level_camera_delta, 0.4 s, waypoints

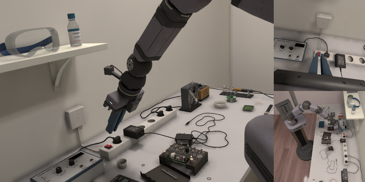R -122 358 806, -43 83 35, 63 0 78, 10. Camera 1161, -3 28 96, 99 10 0

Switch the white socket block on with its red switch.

R525475479499500499544
